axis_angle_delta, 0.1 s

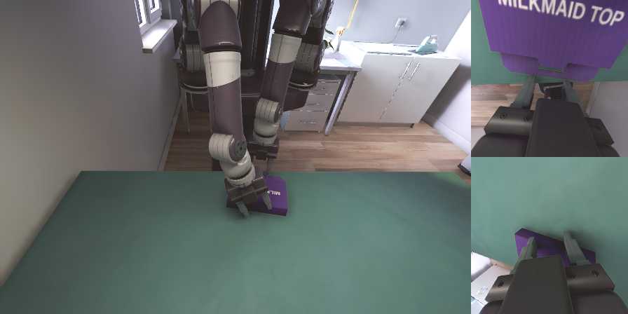R 469 -72 28, 8 38 -92, -1 -92 -39, 55. L 305 -16 12, -1 1 -100, -36 -93 -1, 54. Base. Camera 814 -234 516, -74 19 -64, 20 98 6

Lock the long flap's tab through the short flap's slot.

right position: -0.2 0.1 -0.5; rotation: -0.71 0.68 -0.19 0.5; gripper: 5.4
left position: 0.4 -0.4 0.2; rotation: 0.64 -0.74 -0.18 2.6; gripper: 5.4
base: 0.0 0.0 0.0
